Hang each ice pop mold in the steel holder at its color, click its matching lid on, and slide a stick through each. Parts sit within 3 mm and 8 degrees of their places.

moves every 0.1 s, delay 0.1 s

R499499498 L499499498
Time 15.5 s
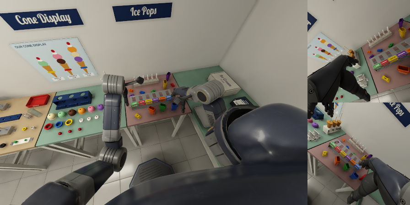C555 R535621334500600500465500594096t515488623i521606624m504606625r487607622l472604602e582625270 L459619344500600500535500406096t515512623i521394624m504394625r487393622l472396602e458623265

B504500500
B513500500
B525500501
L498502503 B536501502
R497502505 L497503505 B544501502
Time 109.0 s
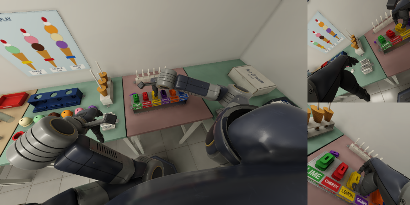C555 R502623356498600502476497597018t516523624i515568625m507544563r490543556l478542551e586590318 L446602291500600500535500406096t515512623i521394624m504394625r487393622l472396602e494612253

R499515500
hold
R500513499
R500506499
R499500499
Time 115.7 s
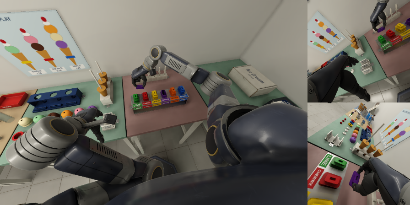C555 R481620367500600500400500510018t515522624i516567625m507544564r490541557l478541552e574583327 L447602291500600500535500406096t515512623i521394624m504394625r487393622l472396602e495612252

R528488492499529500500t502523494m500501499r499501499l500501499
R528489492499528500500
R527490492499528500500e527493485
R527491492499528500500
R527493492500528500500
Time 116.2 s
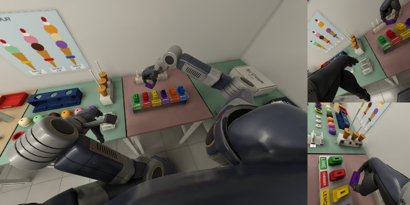C555 R499614363499600499423500564019t515522624i516567625m507545563r490542556l478542551e590580318 L446602291500600500535500406096t515512623i521394624m504394625r487393622l472396602e495612252

R528494492500528500500
R528496492499528500500
R526500492499528501500e512499489
R524504493500525500500
R518510495500519500500
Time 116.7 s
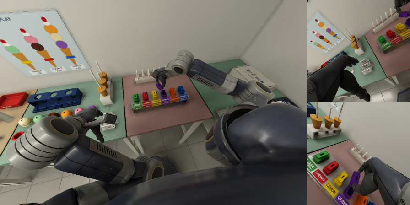C555 R513613360497600500462499592019t515522624i516567625m507545563r490542556l478542551e598581311 L446602291500600500535500406096t515512623i521394624m504394625r487393622l472396602e494612252

R511515496500512500500
R505513497500506499500
R501508498
R499504499
hold
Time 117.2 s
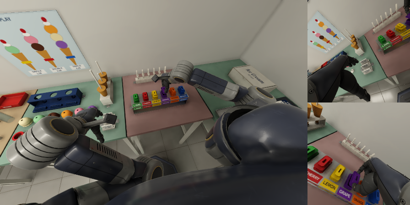C555 R517619359497600501477499597019t515522624i516567625m507545563r490542556l478542551e598585309 L446602291500600500535500406096t515512623i521394624m504394625r487393622l472396602e494612252

hold
Rt503523493i502479493r500501500
hold
hold
R499502498
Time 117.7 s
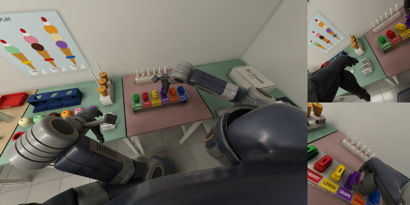C555 R517619359497600500477499597019t516523624i515567625m507545563r490543556l478542551e598585309 L446602291500600500535500406096t515512623i521394624m504394625r487393622l472396602e494612252

R499505497500501500500
R500506497
R500506498
R499507499
R499508499
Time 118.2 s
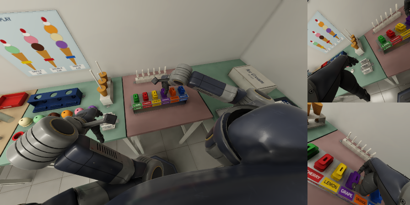C555 R517622358497600500478499598019t516523624i515567625m507545563r490543556l478542551e598587308 L446602291500600500535500406096t515512623i521394624m504394625r487393622l472396602e494612252

R500508499
R500511498
R500514499t501523494i504478493e501502498
R500515499e500502499
hold
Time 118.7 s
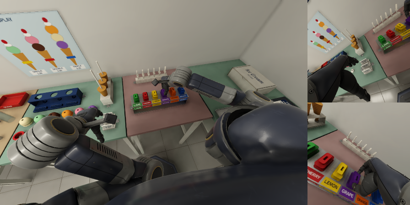C555 R517624359497600501478498598018t516523623i515567625m507545563r490543556l478542551e599587309 L446602292500600500535500406096t515512623i521394624m504394625r487393622l472396602e494612253

R499512499
R499506499
R499500498
R499498498
hold
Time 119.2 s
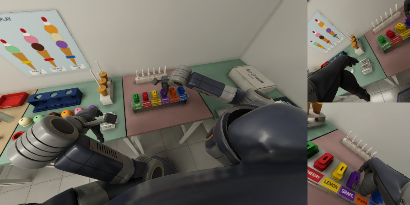C555 R517623358497600500478499598019t516522624i516567625m507545563r490543556l478542551e598586308 L446602291500600500535500406096t515512623i521394624m504394625r487393622l472396602e495611252

hold
hold
hold
R500498499t501515497i501485496
Rt500503499i500496499
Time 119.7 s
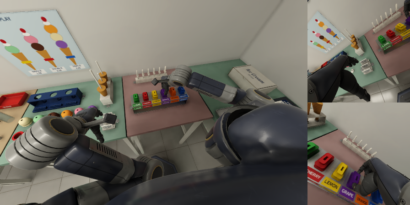C555 R517623358497600500478499598019t515523624i516568625m507545563r490543556l478542551e598586308 L446602291500600500535500406096t515512623i521394624m504394625r487393622l472396602e495611252

R500498499t500499500i500501500
R499498499t500498500i501502500
R499497499t500497500i501503500
R500495499t500495500i500506500m500500501r500500501l500500501
R500491500t500494500i500508500m500499505r500499502l500499504
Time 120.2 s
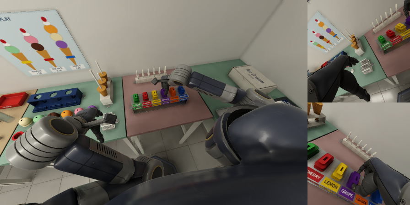C555 R517622358497600500478499598024t515519624i516571625m507545563r490543556l478542551e598586308 L446602291500600500535500406096t515512623i521394624m504394625r487393622l472396602e495612252

R499487503t500496500m500500506r500498506l500499503
R498486518500500499500t500499500i500503500m499500506r500499504l501498505
R496487534m499500506l500500503e490486517
R495490549m500499505r500500502l500500502e484485521
R494493559500500499500m500499503l501500502e479488523
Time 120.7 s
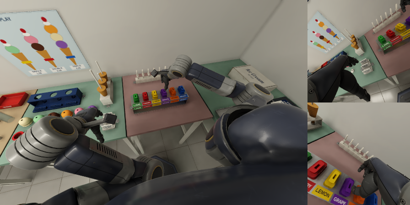C555 R516615373498600500478500598031t515515624i516578625m506544573r490541562l478540557e594580316 L446602291500600500535500406096t515512623i521394624m504394625r487393622l472396602e495612252

R494496563r500500502l501500502e474490524
R495497563r500500502e470490524
R495500562501500499500r500500502l500499501e466492523
R495502559e463492522
R496505548r500500501e467494517
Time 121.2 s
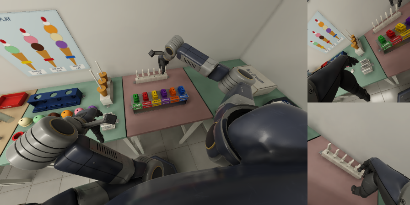C555 R514615405500600499478501597031t515515624i515578625m506543574r490541565l478539559e576574329 L446602291500600500535500406096t515512623i521394624m504394625r487393622l472396602e495612252

R497507536r500499501
R499508519
R499508505501501499500
R500504500
R500501499501500500500
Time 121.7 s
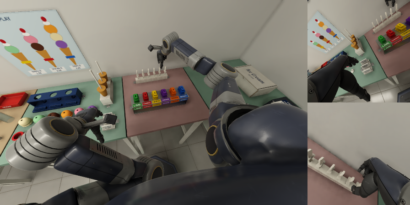C555 R513618418501600499478501598031t515515624i515578625m506543574r490540566l478539559e568574332 L447602291500600500535500406096t515512623i521394624m504394625r487393622l472396602e495612252

hold
hold
hold
R499507498t500505500i499495500
R498515498500499500500
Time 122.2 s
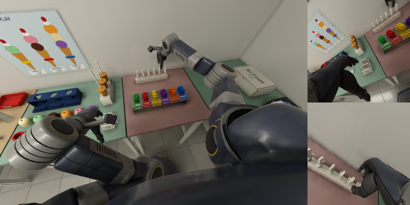C555 R513620418500600500478500598029t515516624i515577625m506543574r490540566l478539559e569575332 L446602291500600500535500406096t515512623i521394624m504394625r487393622l472396602e495612252

R498518498i500495500
R499517498t500504500i500495500
R499512498i500495500
R499507498t500503500i500495500
Rt500503500i500495500
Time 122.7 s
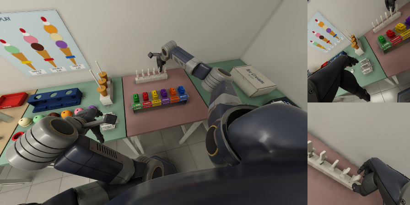C555 R512628418500600500477500597019t515522624i515569625m506543574r490540566l478539559e568579331 L446602291500600500535500406096t515512623i521394624m504394625r487393622l472396602e495612252

R500500499t500503500i500495500
Rt500503500i500495500
Rt500504500i500495500
Rt500504500i501495500
Rt500504500i501494500
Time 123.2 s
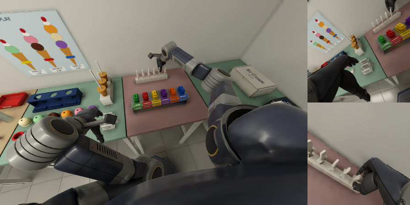C555 R512628418500600500477500597010t515528624i516561626m506543574r490540566l478539559e568580331 L446602291500600500535500406096t515512623i521394624m504394625r487393622l472396602e495612252

Rt500504500i501495500
R500498498t500504500i500495500
R499492498t499500500i500498499
R499486499t500504499i500494498r500500499
R499480499t501509497i502491496m500500497r500500497l501501498e500488503
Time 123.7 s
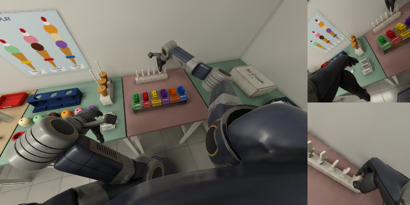C555 R512624418500600500477500597006t515529624i516557625m506543574r490540565l478539559e568578331 L446602291500600500535500406096t515512623i521394624m504394625r487393622l472396602e495612252

R500476497t501511497i501491497l501501497
R502475492i501491497m500500497r500500497
R505475484m500500497r500500497l501500498
R510475470m500500497r500500497l501500498
R514475456500501501500m500500497r500500497l500500498e536496484
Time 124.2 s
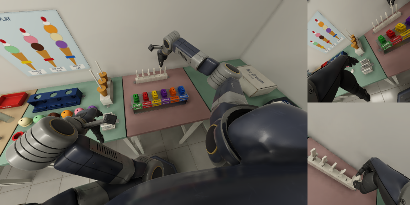C555 R515612411500600500477500597005t515530624i516557625m506544569r490540561l479540555e576573329 L447602291500600500535500406096t515512623i521394624m504394625r487393622l472396602e495612251

R517476448e538497480
R518477445499501501500m500500497r500501497l500500498e537498477
R518479444499501502500e535497475
R518481444
R518482445499500501500m500500497r500501499l500501498
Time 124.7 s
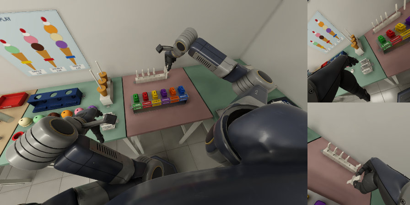C555 R526600379497600501479499598005t515530624i516557625m506544565r490541557l479540552e596572316 L446602291500600500535500406096t515512623i521394624m504394625r487393622l472396602e495612252

R517485447499501501500e525501473
R514491456499501501500e520500476
R510497467m500501499r499501499l500501500e514502481
R505503482
R501505493
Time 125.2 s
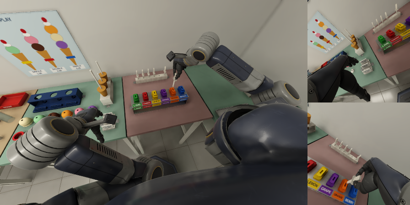C555 R532597362496600501480499598006t515530624i516557625m506545563r490542556l478542551e606574304 L446602291500600500535500406096t515512623i521394624m504394625r487393622l472396602e494612252

R499503498
R499501499499500500500
hold
hold
hold
hold
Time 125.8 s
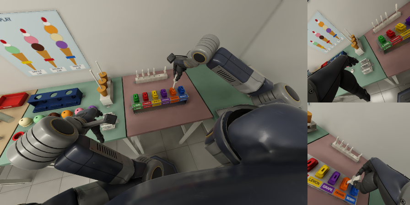C555 R532598361496600499480500598006t515530624i516557625m506545563r489542556l478542551e606575304 L446602291500600500535500406096t515512623i521394624m504394625r487393622l472396602e494612252

R499502500499500499500
R499505501498500498500
R499506501499500498500
R499506500
R499508498
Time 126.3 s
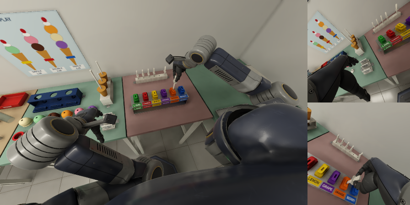C555 R531601362498600497480502598006t515530624i516557625m506545563r489542556l478542551e605575305 L446602291500600500535500406096t515512623i521394624m504394625r487393622l472396602e494612252

R500512498
R500517499
R499521499e502510494
R499522498
R499520498
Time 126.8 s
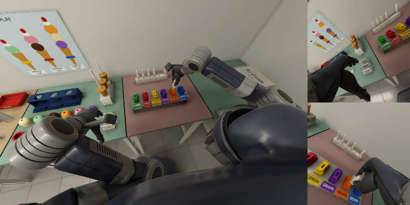C555 R531611362498600498480502598006t515530624i516557625m506545563r489542556l478542551e605580302 L446602291500600500535500406096t515512623i521394624m504394625r487393622l472396602e494612252

R499515499
R500509499
R500504499
R499502499
hold
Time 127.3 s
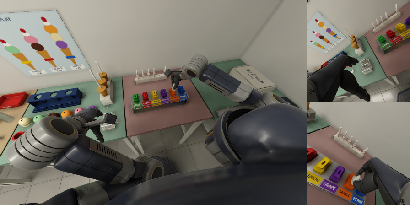C555 R531617362498600498480502598006t515530624i516557625m506545563r489542556l478542551e605584301 L446602291500600500535500406096t515512623i521394624m504394625r487393622l472396602e494612252

hold
Rt501508498i501493498r500501500
R500498498t500503499i500498499
Rt500499500i500501500r500499500
R499498499t500498500i500502500r500499500
R499497499t500497500i500503500
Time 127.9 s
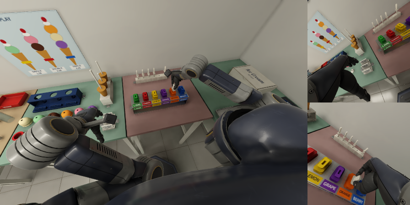C555 R531616362498600498480502598008t515529624i516559625m506545563r490542557l478542551e605583301 L446602291500600500535500406096t515512623i521394624m504394625r487393622l472396602e494612252

R499495499t500496500i499504500
R499490498t500489500i499514500m500499505r500500502l501498502
R500485499t500492500i499513500m500499504r500499506l500499503
R499480503t501496500m500499507l501498506
R498480509m500500506r500500503
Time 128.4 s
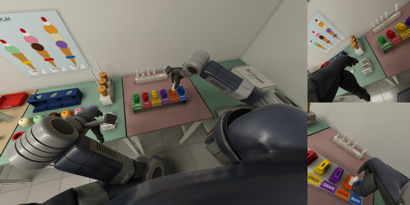C555 R531610363498600498480502598024t515519624i515573625m506544568r490541561l478540555e605580303 L446602291500600500535500406096t515512623i521394624m504394625r487393622l472396602e494612252

R496487524i500501500m500500506r500500502l500500503e493486516
R493495540501499500500m500500502r500500502l500500502
R492502551501499499500m500500502r500500502
R491506557r500500502e475495528
R490507559l501500501e471496528
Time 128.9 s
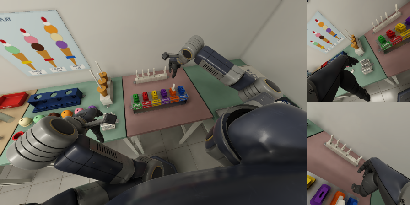C555 R528609389499600498479502598024t515520624i515574625m506543574r490541565l478539559e596575315 L446602291500600500535500406096t515512623i521394624m504394625r487393622l472396602e494612252

R491509559502499500500e468497527
R491511558502499499500r500499501e465498525
R492512554e462498524
R493513543502500499500e467499518
R495514530e475502511
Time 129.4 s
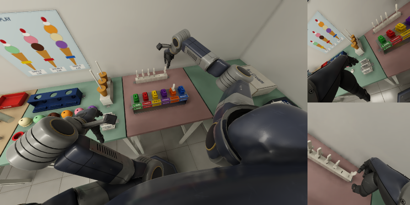C555 R524614416500600498478502598024t515520624i515574625m506544574r490540566l479539559e577573329 L446602291500600500535500406096t515512623i521394624m504394625r487393622l472396602e495612251

R498512515502500500500e486505505
R500508504e495503502
R500504499e499502500
hold
R499499499
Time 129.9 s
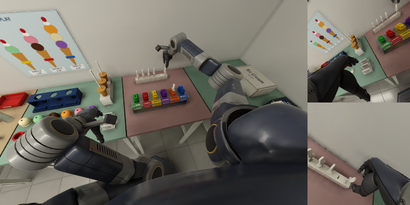C555 R523619420500600500478500598024t515520624i515574625m506544574r490540566l479539559e573575330 L446602291500600500535500406096t515512623i521394624m504394625r487393622l472396602e495612251

hold
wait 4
R501507499500499500500t499504500i500495500
R501515499500498500500
R501518499t500504500i500495500
R501516499t500503500i500494500
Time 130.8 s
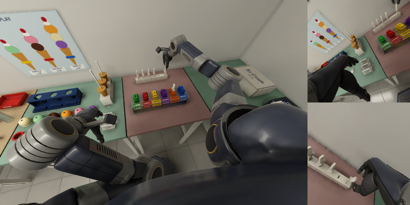C555 R524623421500600500477500597019t515523624i515570625m506544574r490540566l479539559e573578329 L446602291500600500535500406096t515512623i521394624m504394625r487393622l472396602e495612252

R500512498t500503500
R499507498t500503500i500494500
R499502499t500503500i500494500
Rt500503500i501494500
Rt500504500i501494500
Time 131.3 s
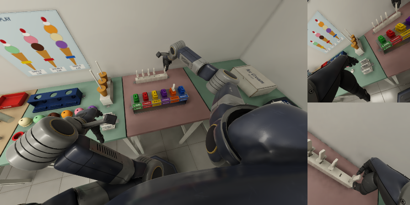C555 R524628421500600500476500597010t515527624i515561626m507544574r490540566l479539559e573580329 L446602291500600500535500406096t515512623i521394624m504394625r487393622l472396602e495612252

R500499498t500504500i501494500
Rt500504500i501494500
R500498498t500503499i500495498
R500493499t501507498i501492496m500500498r500501498l500500498
R499486499t501510497i502490495m500500497r500500497
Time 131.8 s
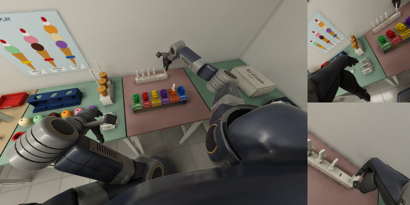C555 R524628421500600500476500597006t515529624i516557626m506544574r490540566l479539559e573579329 L446602291500600500535500406096t515512623i521394624m504394625r487393622l472396602e495612251

R499479498m500500497r500500497l501500497
R500476497t501511497i502490497m500500497r500500497
R502475492i501490497m500500497r500500497l501501497e507488500
R505475484t501510498m500500497r500500497e515488496
R512475470e527493488
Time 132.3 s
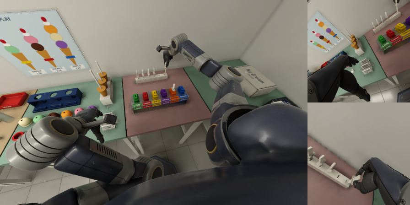C555 R525616418500600500476500597005t515530624i516556625m507544569r490540561l479540555e577574328 L446602291500600500535500406096t515512623i521394624m504394625r487393622l472396602e495612251

R517475457500501500500m500500497r500501497l500500498e536498480
R520476449e539500474
R521477446500501500500e538498471
R521479445t501510497m500500497r500501498l500501498e535499469
R521481444499501500500e531500468
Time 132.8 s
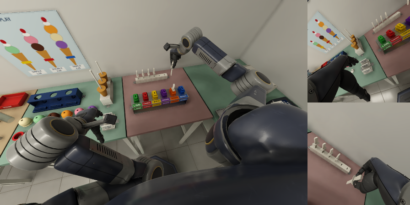C555 R535604394500600501478499598005t515530624i516556625m507544566r490541558l479540553e598573313 L446602291500600500535500406096t515512623i521394624m504394625r487393622l472396602e494612252

R521483445499501500500e529499466
R520485448m500501499r499501499l500501499e525499466
R516490457e519502470
R512497468499501500500e513503477
R506503482
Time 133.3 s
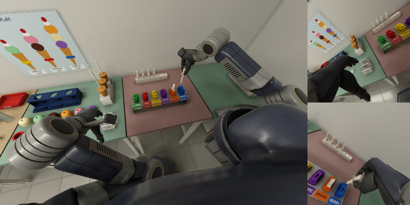C555 R545597368500600501479499598005t515530624i516556625m507545563r490542556l478542551e610574296 L446602291500600500535500406096t515512623i521394624m504394625r487393622l472396602e494612252

R501505493
R500503498
hold
hold
hold
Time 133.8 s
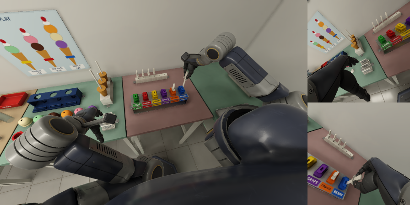C555 R546598365500600501480499598005t515530624i516556625m507545563r490542556l478542551e611575295 L446602291500600500535500406096t515512623i521394624m504394625r487393622l472396602e494611252

hold
hold
R498501499503500500500
R497502498504500500500
R498502498503500500500
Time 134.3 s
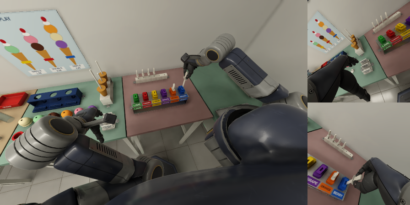C555 R546599365500600504480496598005t515530624i516556625m507545563r490542556l478542551e611576294 L446602291500600500535500406096t515512623i521394624m504394625r487393622l472396602e494611252

R499503498
R499505498501500501500
R499506499
R499508499
R499512498
